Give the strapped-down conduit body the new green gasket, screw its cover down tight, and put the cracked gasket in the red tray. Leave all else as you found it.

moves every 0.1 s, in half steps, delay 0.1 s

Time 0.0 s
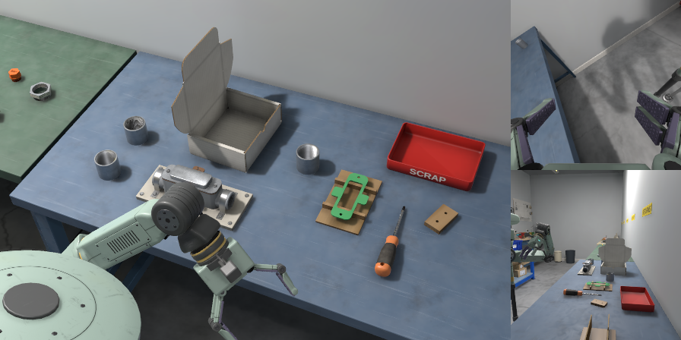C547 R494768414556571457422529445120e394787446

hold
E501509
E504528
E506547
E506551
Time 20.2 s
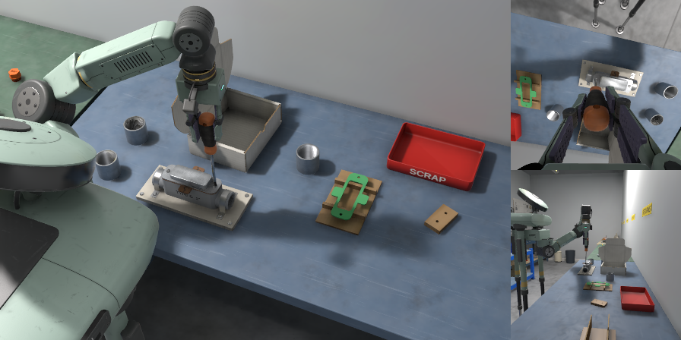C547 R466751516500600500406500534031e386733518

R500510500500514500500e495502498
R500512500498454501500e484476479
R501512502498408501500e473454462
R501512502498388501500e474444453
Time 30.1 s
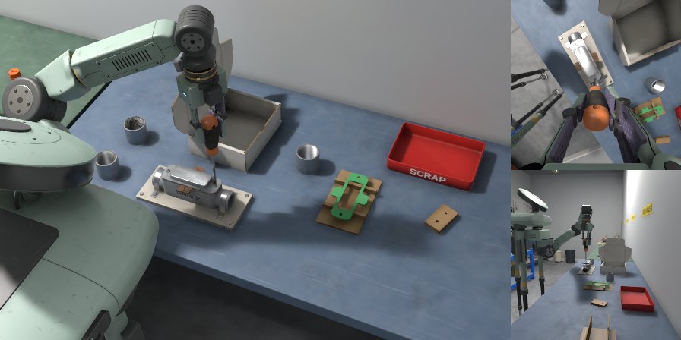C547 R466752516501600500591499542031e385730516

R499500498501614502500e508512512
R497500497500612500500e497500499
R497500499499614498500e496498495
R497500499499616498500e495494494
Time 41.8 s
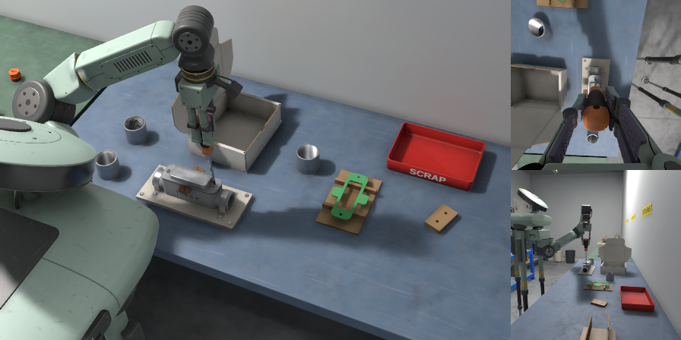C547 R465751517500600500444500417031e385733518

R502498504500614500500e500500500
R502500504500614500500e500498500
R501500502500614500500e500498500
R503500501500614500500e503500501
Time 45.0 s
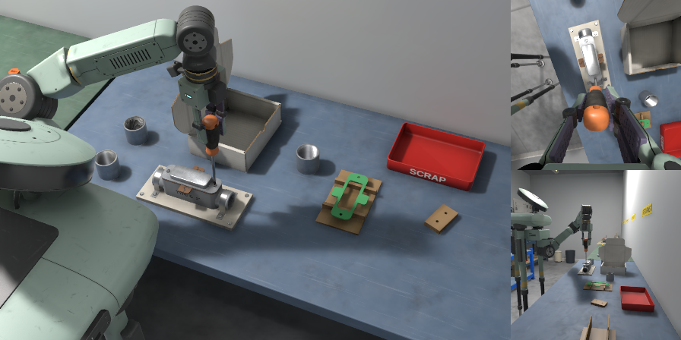C547 R466752517500600500558500582031e382721509

hold
hold
R500500500
R500496500500506500500
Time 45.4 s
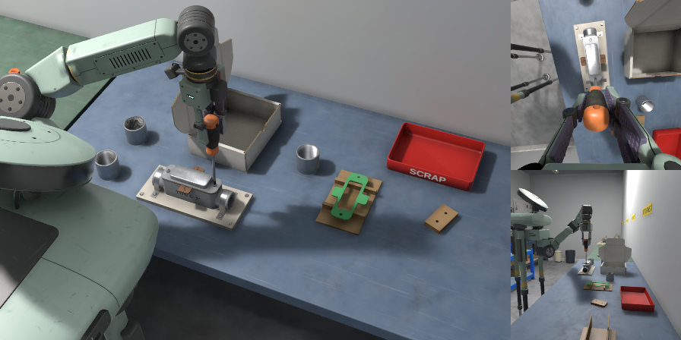C547 R467752517500600500554500584031e381720508

R500496500500546500500
R499498498500590500500
R499500498500612500500e524564553
R499500498500612500500e522548538
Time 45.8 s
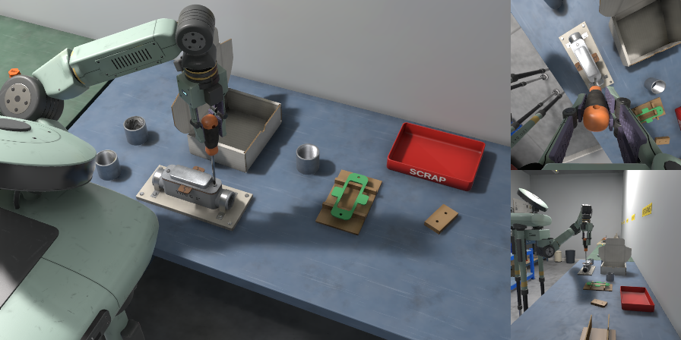C547 R466751516500600500591500542031e384729515

R499500498500614500500e515532524
R498498496500612500500e508516512
R497500499500616500500e503508505
R497500499500616500500e498502501
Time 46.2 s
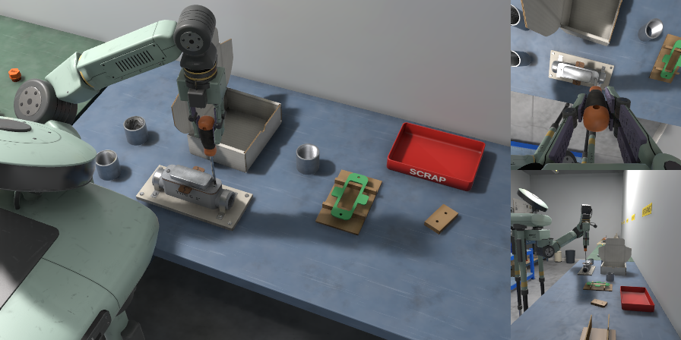C547 R466751516500600500591500458031e386733519

R497500499500612500500e497500499
R498500501500612500500e497498497
R498500501500616500500e497498497
R498498501499612498500e497500499
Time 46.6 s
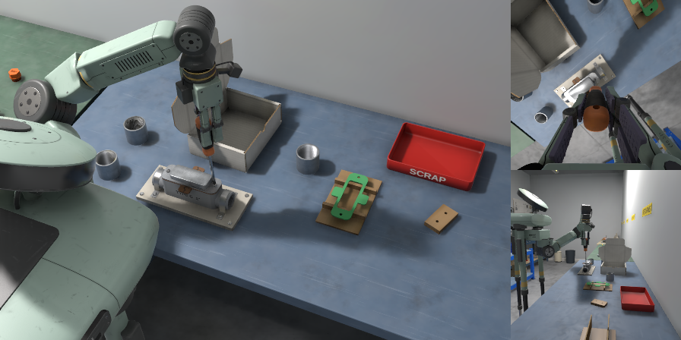C547 R466751516500600500537500407031e386733519

R496498502499612498500e497500499
R497500503500614500500e497498499
R499500503500612500500e499498498
R501500502500612500500e500500500
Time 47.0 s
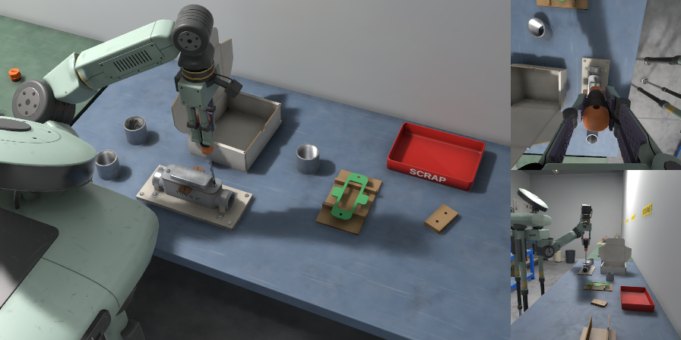C547 R465751517500600500453500412031e385733518

R501500502500612500500e500500500
R502500504500616500500e500500500
R502500504500614500500e500500500
R501500502500612500500e500500500
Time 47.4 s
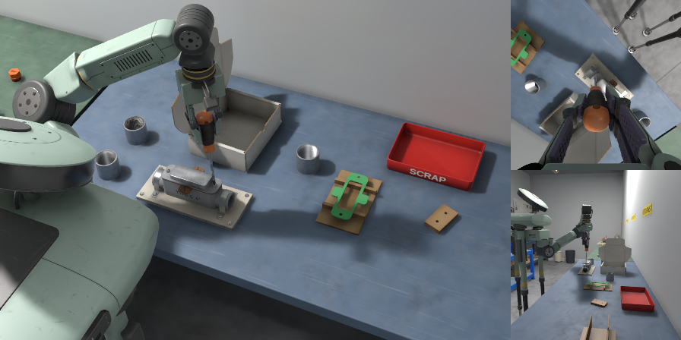C547 R465751517500600500401500489031e386733518

R503500501500612500500e500500500
R503500501500604500500e501500502
R502504499500568500500e498502501
R500510500500518500500
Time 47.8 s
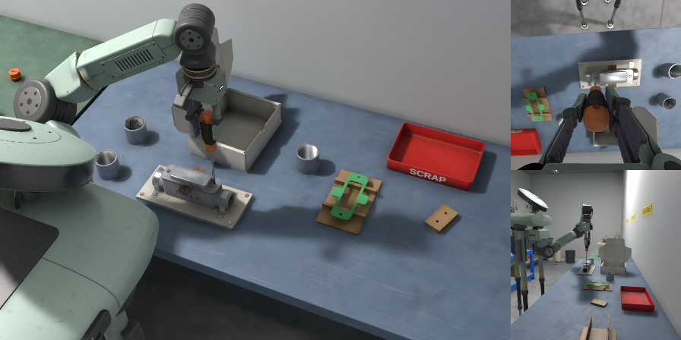C547 R466752517500600500417500556031e386733519

R497508499500456500500
R497506499498408501500e473452462
R497506499498388501500
R499506498499382503500e482458462
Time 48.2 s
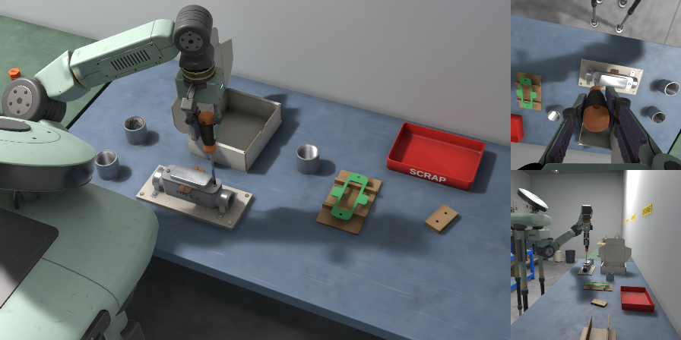C547 R465752517501600500401501516031e383728515

R499506498499384503500e494482483
R499506498498382501500e498502501
R499506498498386501500e498506505
R499506498498386501500e498502501
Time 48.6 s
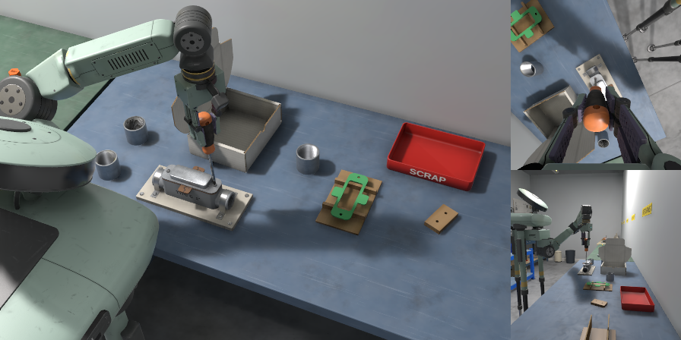C547 R465752517500600500432500427031e381723510

R501506497500386500500e498502501
R501506497500382500500e501502502
R501506497498384501500e501502502
R502506499498384501500e500500500
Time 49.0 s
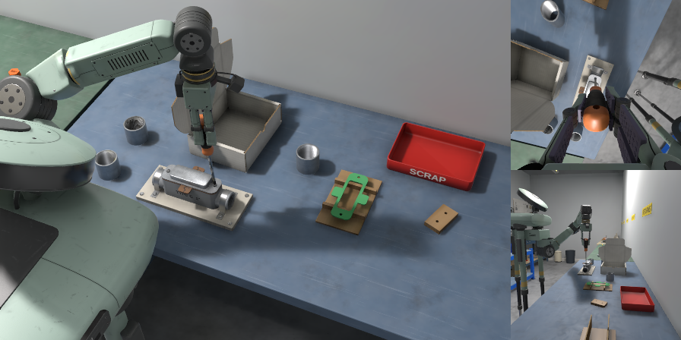C547 R465752516500600500500500400031e381723510

R504506498498384501500e503506505
R504506498500384500500e503508507
R502506499500382500500e501504502
R503506501500382500500e499500498
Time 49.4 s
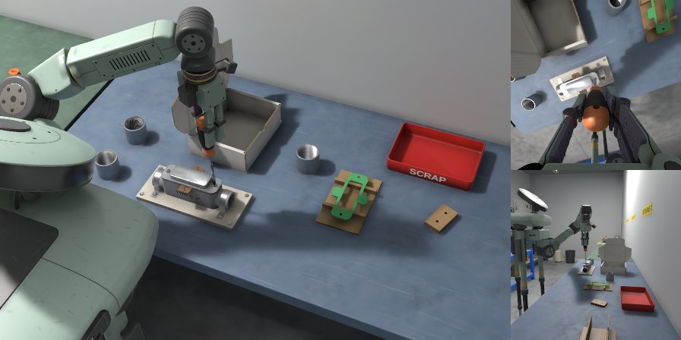C547 R466752516500600501576501435031e382723510

R503506501498382501500e499498498
R503506503498386501500e500504504
R502506504500386500500e501506506
R502506504500382500500e499504503
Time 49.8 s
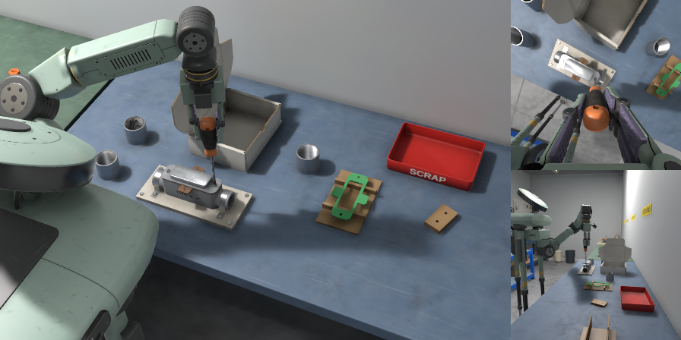C547 R466752516500600500597500526031e382723510

R501506502500382500500e498502501
R499506503500390500500e493486485
R499506503500434500500
R501506502500474500500
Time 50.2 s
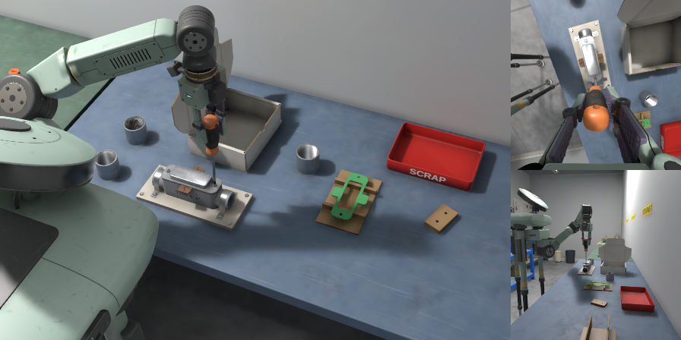C547 R466752517500600500558500582031e382721509

hold
hold
R500500500500498500500
R500496500500506500500
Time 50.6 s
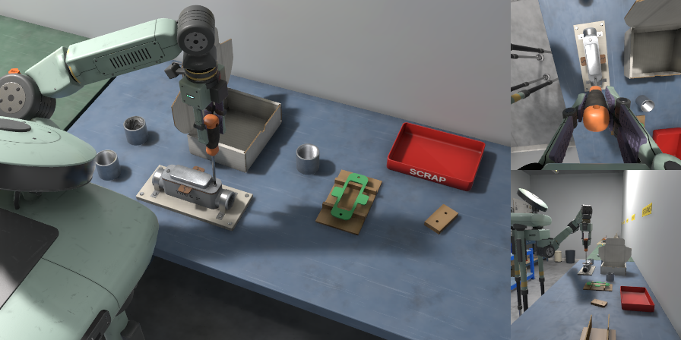C547 R467752517500600500554500584031e381720508

R500496500500546500500
R499496498500590500500
R499500498500608500500e524562553
R499502498500612500500e520548539
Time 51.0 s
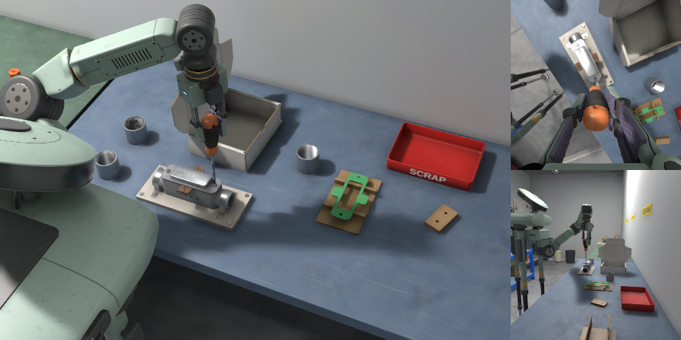C547 R466751516500600500586500551031e383725512

R499500498500612500500e515530522
R497498497500612500500e508518512
R497500499500614500500e503508505
R497500499500614500500e498500501
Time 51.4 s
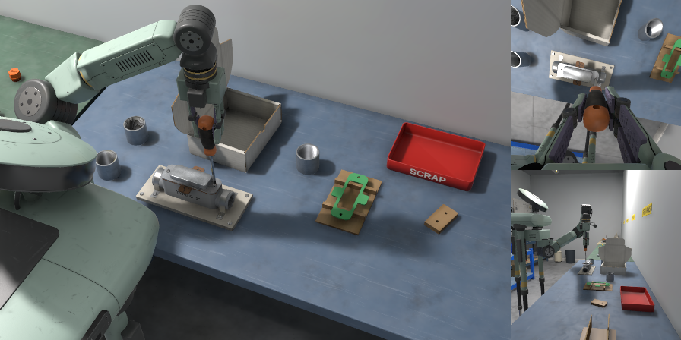C547 R466751516500600500595500468031e386733519

R497500499500614500500e497498497
R498500501500614500500e497498497
R498500501499616498500e497500499
R498498501499614498500e497500499
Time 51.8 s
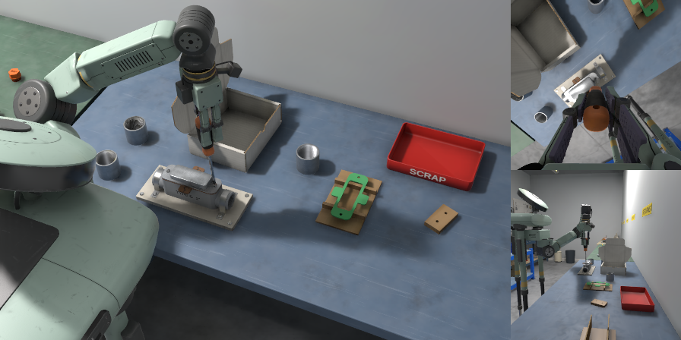C547 R465751516500600500527500404031e386733518

R499500503500612500500e497498499
R499500503500614500500e499498498
R499500503500616500500e499498498
R499500503500612500500e500500500
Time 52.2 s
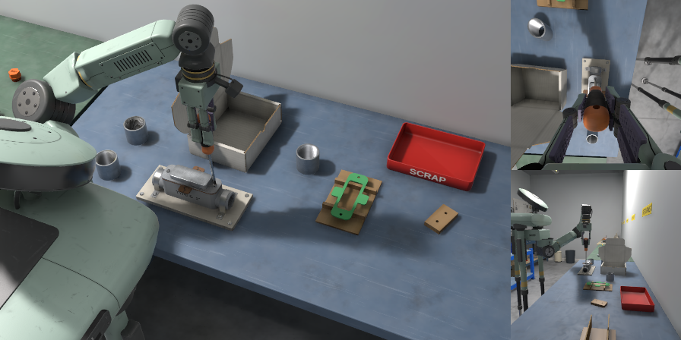C547 R465751517500600500444500417031e385733518

R499500503500612500500e500500500
R501500502500614500500e500500500
R501498502500614500500e500500500
R501500502500612500500e503500501
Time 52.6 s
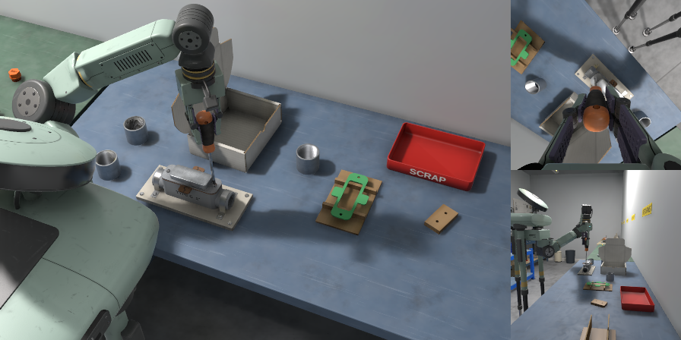C547 R465751517500600500402500478031e386733518

R503500503500614500500e503500501
R503500501500606500500e503498501
R502504499500566500500e498502501
R500510500500516500500
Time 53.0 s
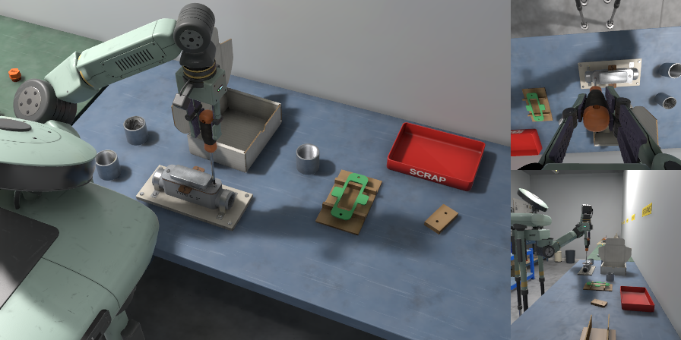C547 R466751517500600500416500554031e386733519

R498508501500456500500
R497506499498410501500e473452460
R497506499499388503500
R499506498499386503500e483458464
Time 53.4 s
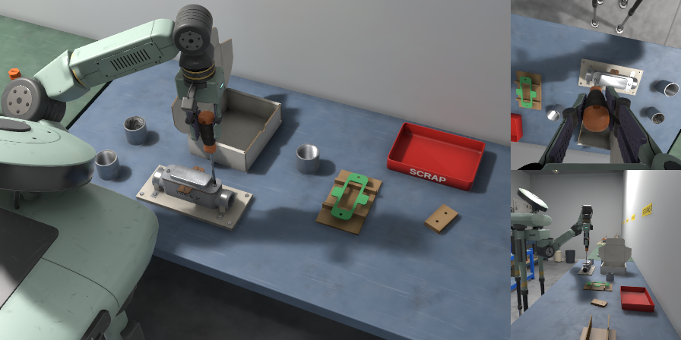C547 R465752517501600500401501516031e383728514

R499506498499382503500e492482484
R498506496498386501500e498504501
R498506496500382500500e498508505
R499506498498384501500e499502503
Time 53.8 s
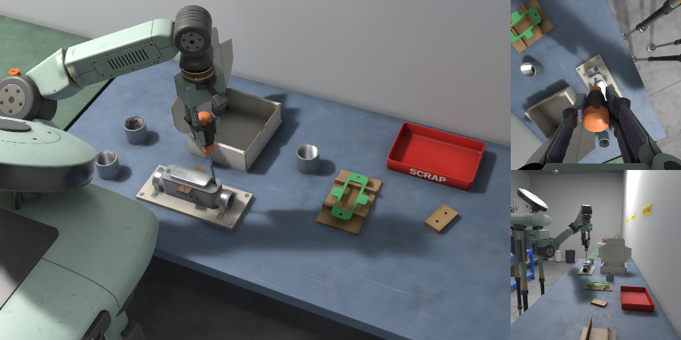C547 R465752517500600501431501427031e381723510

R501506497498384501500e500500500
R501506497498382501500e500502500
R501506497498386501500e501502502
R502506499498386501500e503506505
